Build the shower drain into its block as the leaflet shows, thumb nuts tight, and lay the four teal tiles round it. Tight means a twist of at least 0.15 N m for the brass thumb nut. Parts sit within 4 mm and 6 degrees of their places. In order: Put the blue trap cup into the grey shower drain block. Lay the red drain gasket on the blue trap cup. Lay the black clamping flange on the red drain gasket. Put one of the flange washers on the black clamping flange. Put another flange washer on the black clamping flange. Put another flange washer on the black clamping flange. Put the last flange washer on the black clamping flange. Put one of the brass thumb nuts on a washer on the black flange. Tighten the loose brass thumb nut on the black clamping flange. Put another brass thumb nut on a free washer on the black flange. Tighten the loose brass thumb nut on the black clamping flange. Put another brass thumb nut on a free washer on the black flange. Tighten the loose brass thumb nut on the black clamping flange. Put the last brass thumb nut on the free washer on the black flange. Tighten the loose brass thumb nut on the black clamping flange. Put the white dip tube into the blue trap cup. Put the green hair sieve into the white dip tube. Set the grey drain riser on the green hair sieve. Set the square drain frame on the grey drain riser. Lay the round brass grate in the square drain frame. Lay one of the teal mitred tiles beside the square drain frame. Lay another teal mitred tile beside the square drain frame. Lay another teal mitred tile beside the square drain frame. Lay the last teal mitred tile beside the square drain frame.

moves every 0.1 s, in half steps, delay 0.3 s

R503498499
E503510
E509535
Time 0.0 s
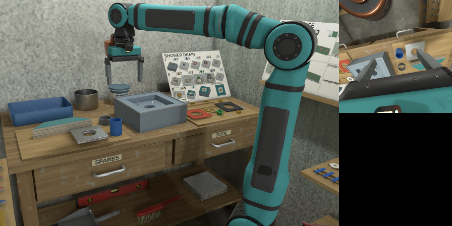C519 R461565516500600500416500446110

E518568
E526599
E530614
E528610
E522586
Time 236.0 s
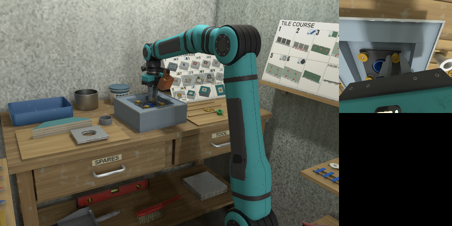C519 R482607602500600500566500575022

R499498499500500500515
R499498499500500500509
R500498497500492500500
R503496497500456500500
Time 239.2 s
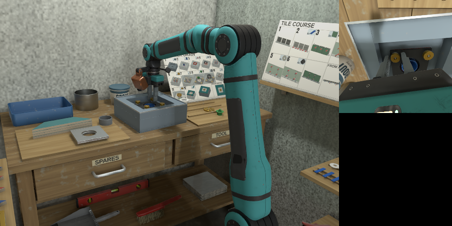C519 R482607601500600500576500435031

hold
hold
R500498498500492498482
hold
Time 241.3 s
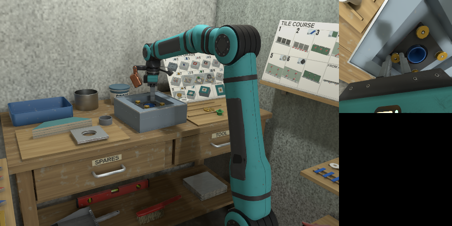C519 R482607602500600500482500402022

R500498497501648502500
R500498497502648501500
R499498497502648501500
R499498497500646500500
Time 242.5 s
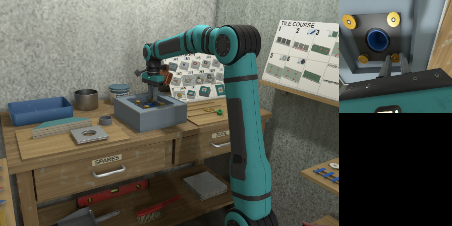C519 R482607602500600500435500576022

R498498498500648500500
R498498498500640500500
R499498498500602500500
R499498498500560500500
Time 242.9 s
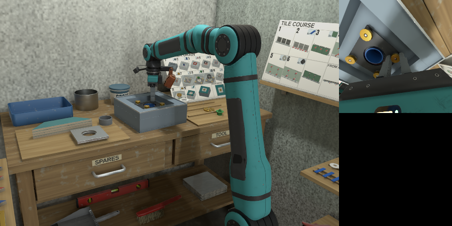C519 R483607602500600500518500598022

hold
hold
hold
hold
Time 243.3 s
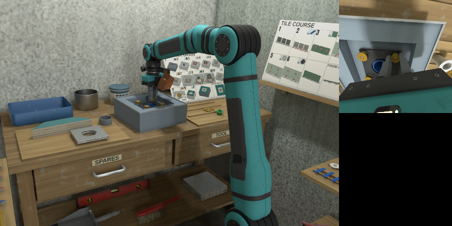C519 R482607602500600500566500575022

R499498499500498500515
R499498499500498500509
hold
hold
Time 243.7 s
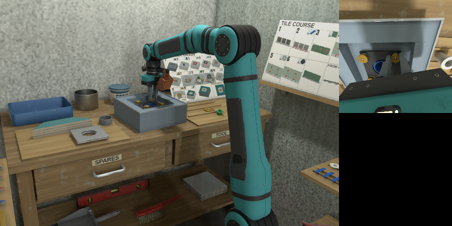C519 R482607602500600500568500574022

R501498499501492501500
R501498499500456500500
R500498497500414500500
R500496497500380500500
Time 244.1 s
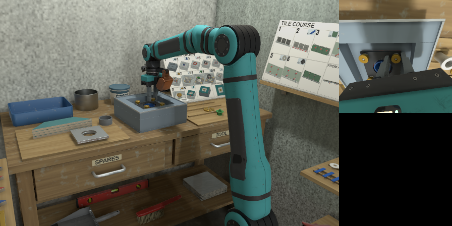C519 R482608602500600500567500574031

R501496497500362500500
R501496497500356500500
R502498498500354500500
R502498498500354500500
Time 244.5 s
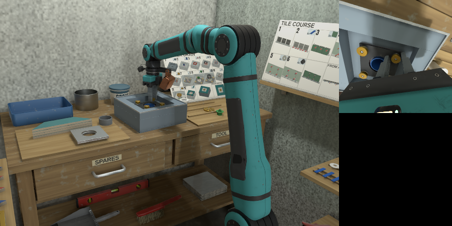C519 R482608602500600500530500596031

R502498498500354500500
R501498498502354501500
R501498498502354501500
R501498499501354501500
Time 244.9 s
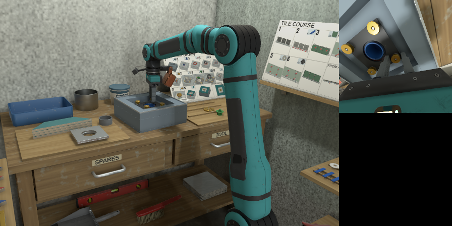C519 R482608601500600500454500589031

R502496499500354500500
R500496500500354500500
R500496500500354500500
R500498498500354500500
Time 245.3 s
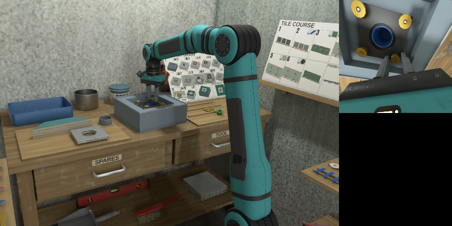C519 R482608601500600500405500530031

R500498498500354500500
R501498498500352500500
R501498498500352500500
R501498499500354500500
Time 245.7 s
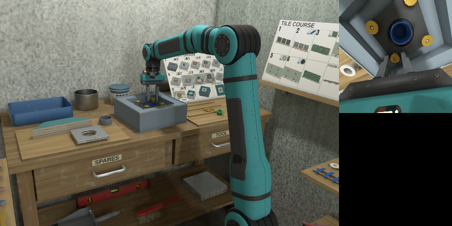C519 R482608602500600500411500454031

R502498499500354500500
R502498499500354500500
R502498498500354500500
R502496498500354500500
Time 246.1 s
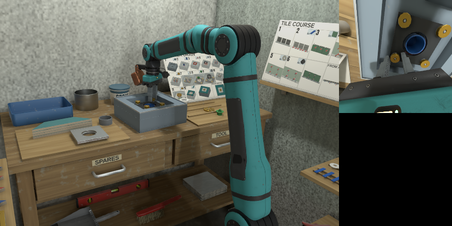C519 R482608602500600500470500405031

R500496498500354500500
R501496498498354499500
R500498500498354499500
R501498499499352499500
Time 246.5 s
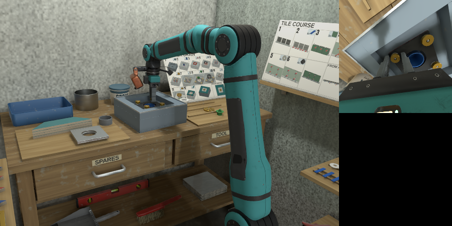C519 R482608601500600501537501407031

R502498499500360500500
R501498497500396500500
hold
hold
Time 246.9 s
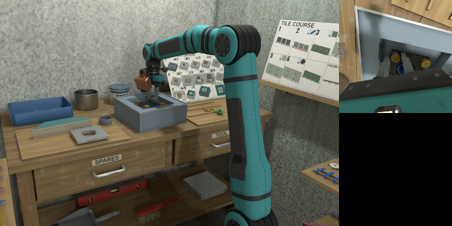C519 R482608602500600500595500470031

R500498500500492500482
hold
hold
hold
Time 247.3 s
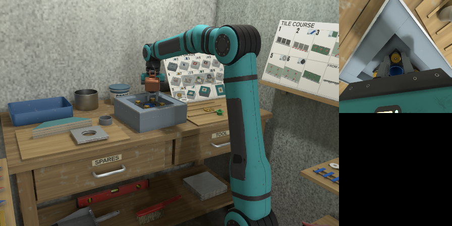C519 R482608601500600500600500504031

R500496498500508500500
R500496498500544500500
R500496498500586500500
R500496498500622500500
R500496498500638500500
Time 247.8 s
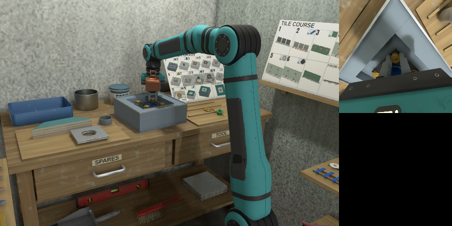C519 R482608601500600500600500503022

R499496498500644500500
R499498498500646500500
R499496498500646500500
R500496497500646500500
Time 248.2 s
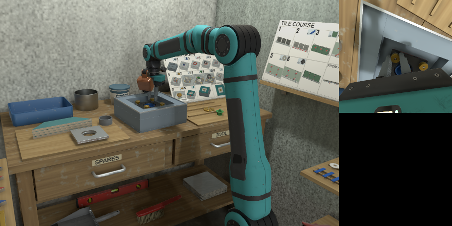C519 R482608602500600500589500454022

R501496498500646500500
R501496498502646501500
R500498498502646500500
R500498498500648500500
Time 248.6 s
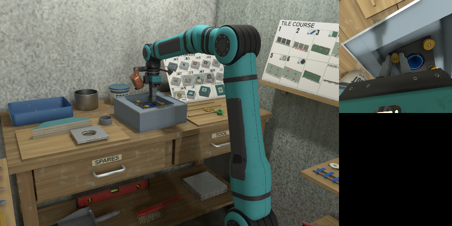C519 R482608602500600500521500402022

R499498498500648500500
R501496497500648500500
R500496497500646500500
R500498497500646500500
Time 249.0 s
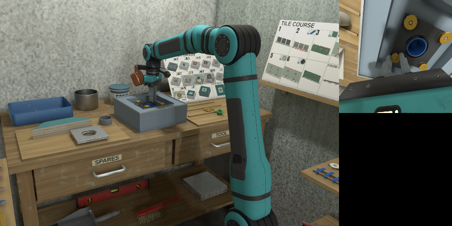C519 R482608602500600500454500411022

R499498497500646500500
R499498496500646500500
R498498496500646500500
R500496496500646500500
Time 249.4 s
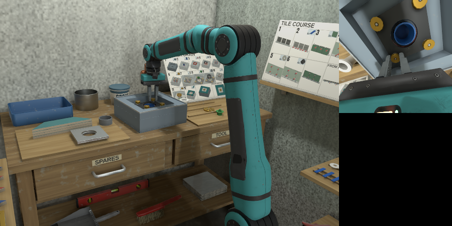C519 R482608602500600500402500479022

R499498496500646500500
R498498496500646500500
R498498497500648500500
R498498496500648500500
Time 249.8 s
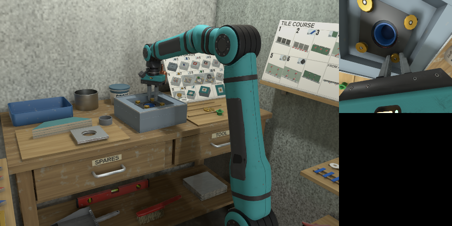C519 R483608602500600500416500554022

R499498497500646500500
R499498497500646500500
R498498498500646500500
R498498498500640500500
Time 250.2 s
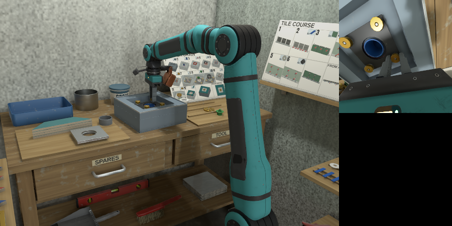C519 R483608602500600500479500598022

R498498499500604500500
hold
hold
hold
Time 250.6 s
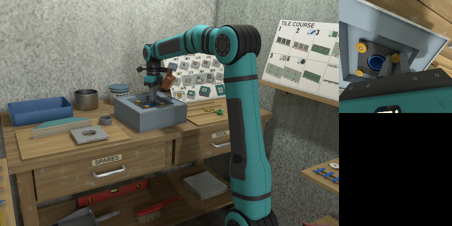C519 R483608602500600500553500585022

hold
hold
R499496499500500500515
R499496499500500500509
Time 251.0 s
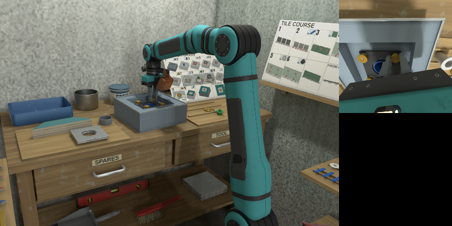C519 R483608602500600500567500574022

hold
R500498497
R500498497501492501500
R501498499501456501500
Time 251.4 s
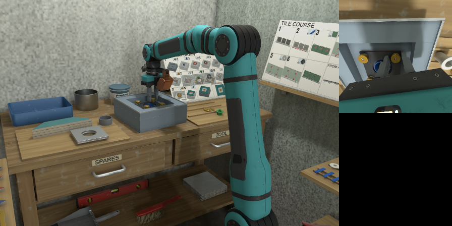C519 R482608602500600500567500574031

R501498499500414500500
R502498499500378500500
R502498499500362500500
R501498497500356500500
